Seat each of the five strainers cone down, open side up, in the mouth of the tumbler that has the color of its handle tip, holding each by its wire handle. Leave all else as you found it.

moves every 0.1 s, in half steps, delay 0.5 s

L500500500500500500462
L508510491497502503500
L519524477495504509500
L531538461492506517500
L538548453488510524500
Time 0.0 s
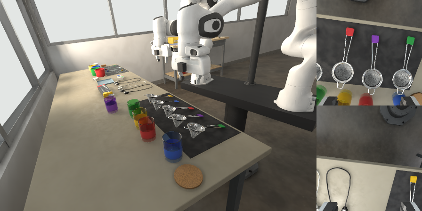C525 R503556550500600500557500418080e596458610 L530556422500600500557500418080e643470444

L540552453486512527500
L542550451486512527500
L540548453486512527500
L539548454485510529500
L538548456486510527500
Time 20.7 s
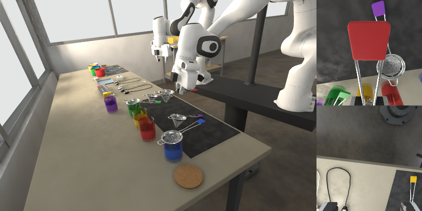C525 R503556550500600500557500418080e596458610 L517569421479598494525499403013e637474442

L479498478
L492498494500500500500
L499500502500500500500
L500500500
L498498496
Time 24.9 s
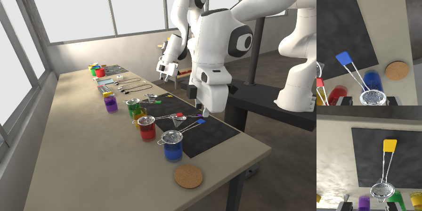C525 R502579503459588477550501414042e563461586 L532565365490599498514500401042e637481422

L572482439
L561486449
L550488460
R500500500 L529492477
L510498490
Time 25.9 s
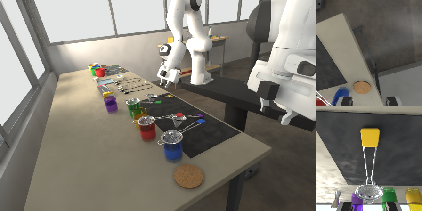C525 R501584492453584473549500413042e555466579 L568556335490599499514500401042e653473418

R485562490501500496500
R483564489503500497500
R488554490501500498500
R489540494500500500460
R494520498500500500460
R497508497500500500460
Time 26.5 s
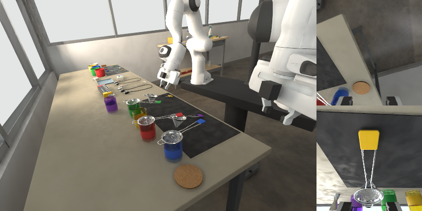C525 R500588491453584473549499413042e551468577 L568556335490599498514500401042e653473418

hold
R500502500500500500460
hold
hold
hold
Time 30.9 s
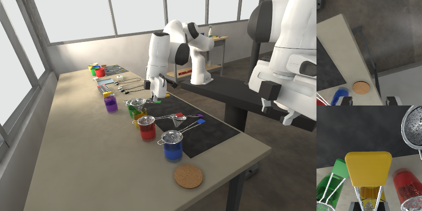C525 R488578421478597493530500405016e542518536 L568556334490599498514500401042e653473418

R501504498
hold
hold
hold
hold
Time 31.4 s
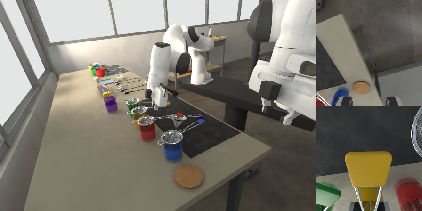C525 R488585420478597493530500405016e542521535 L568556335490599498514500401042e653473418

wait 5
R501474498
R508448499500500500515
R538444497497496503500
R571468498498492506500e503426525
R591496499497488507500
R597512498495486509500
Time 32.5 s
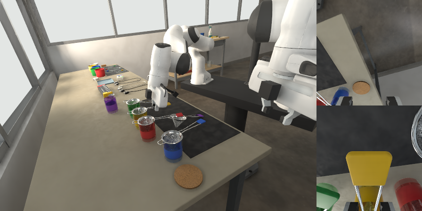C525 R488586420478597493530500405027e542521535 L568556335490599498514500401042e653473418

R602524497497484510500
R601524496497484510500
R594522498497486507500
R587520498497488507485
R571516498498490506500
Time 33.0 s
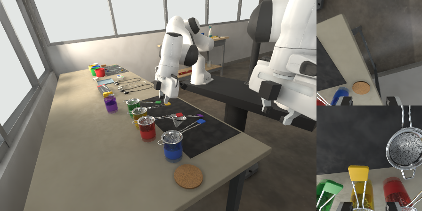C525 R501576419475596489535499406042e543507539 L568556334490599498514500401042e653473418

R552512498500494503500
R524506499500498500500
hold
R500502500
hold
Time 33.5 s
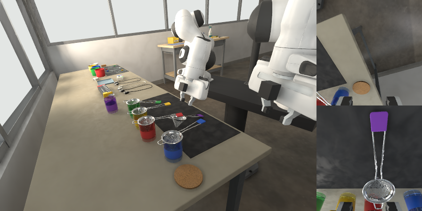C525 R527582419468593482547499412042e551497541 L568556335490599498514500401042e653473418

hold
hold
R485522493500500500515
R470546486
R466562485502498501500
R473558486e485552480
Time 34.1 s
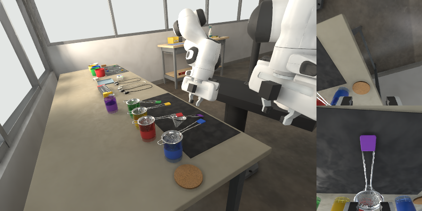C525 R534584419467592480550500413027e553496540 L568556334490599498514500401042e653473418

R483546489
R487534494499500502460
R494516495499500502460
R500508497500500500460
R500502500500500500466
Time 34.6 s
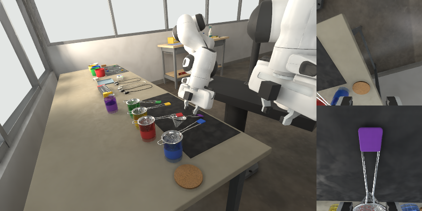C525 R529594416467592481551500414042e551503537 L568556335490599498514500401042e653473418

hold
hold
hold
hold
hold
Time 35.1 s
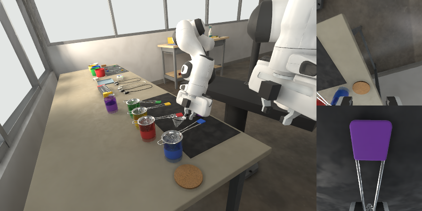C525 R526600415467592481551501414013e550510534 L568556335490599498514500401042e653473418

R521496512
R544490525
R561470533
R561448536501500498500
R552424531503500497500
R541410525504500495500
R534402522505498494500
R529398518505498494500
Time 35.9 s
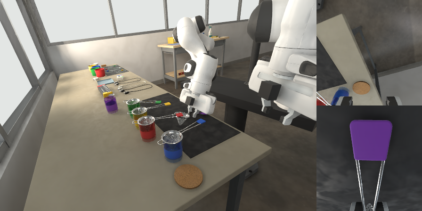C525 R533599418466592480551500414013e551506536 L568556335490599498514500401042e653473418

R516398515504498495500e508456537
R497406516504500495500e500464536
R456434523505500494500
R419464530505498494500
R399486537503498493500
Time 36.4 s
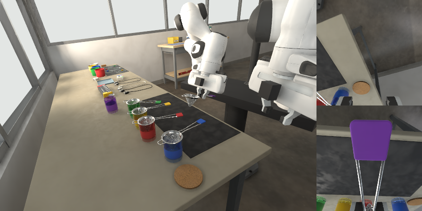C525 R545577426469593481552500415013e556488545 L568556335490599498514500401042e653473418

R399494537503498493500
R402498536505498494500
R399502537505500494500
R399504537502500494500
R402506536502498494500
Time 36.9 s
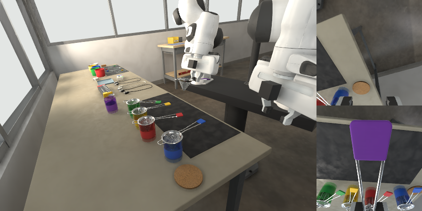C525 R533559433475595484554500416013e553479556 L568556335490599498514500401042e653473418

R403506538505498494500
R402506536505498494500
R402506536504500495500e459522513
R403508538504500495500e459524513
R402506536502498494500
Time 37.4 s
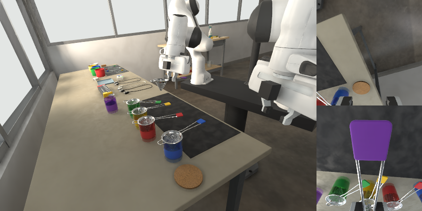C525 R508560442480597487555500417013e547479561 L568556335490599498514500401042e653473418

R403506535502498494500
R402508536504498495500
R403508538503498497500
R403506538503500497500
R404506536503500497500
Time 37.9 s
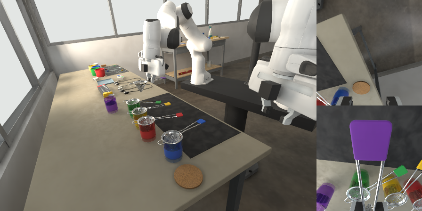C525 R482561452486599491557500418013e536484564 L568556335490599498514500401042e653473418

R408508531503498497500
R417506531503498497500
R433504526
R449504518
R474502507502500501500
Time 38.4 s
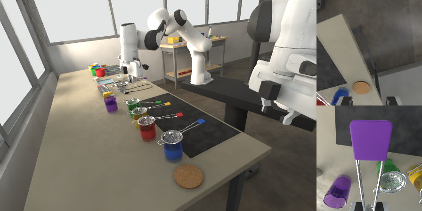C525 R455563462491599493559499419013e527494564 L568556335490599498514500401042e653473418

hold
hold
R499500502500500500500
hold
R500500500
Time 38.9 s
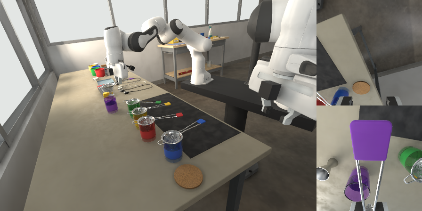C525 R436565469494600494560499420013e521507561 L568556335490599498514500401042e653473418

R500502500
R492516509
R485534522500498500500
R482548526
R484554520
R491552511
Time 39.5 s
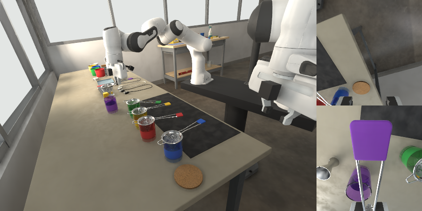C525 R436565469494600495560499420013e521509560 L568556335490599498514500401042e653473418

R494546508500498500500
R497538503
R499532502500500500500
R500524500
R500514500500500500529
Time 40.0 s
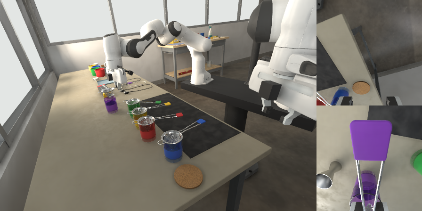C525 R432574473494600495561499420013e518511562 L568556335490599498514500401042e653473418

R501508498
R500504500
R500502500
hold
hold
